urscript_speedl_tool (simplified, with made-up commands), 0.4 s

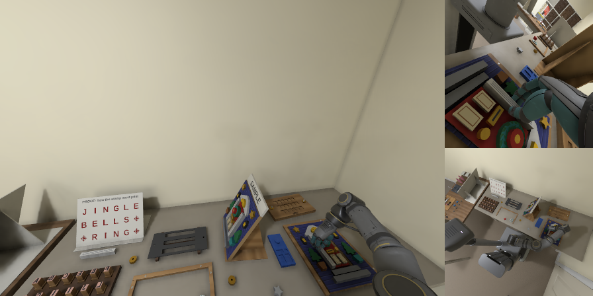R 397 605 397, 7 100 -3, -98 6 -18, 9, tips 13 29 104, 21 51 105, 6 50 105. Base. Camera 642, 0 39 92, 100 0 0

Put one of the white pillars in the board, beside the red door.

speedl(in_tool([0.004, 0.006, 0.005, -0.03, -0.04, 0.00]), a=5)
rq_move(255)
set_thumb([0.004, 0.000, 0.002])
set_index([0.000, 0.000, 0.000])
set_middle([-0.001, -0.003, 0.000])
set_base([0.000, 0.000, 0.000])
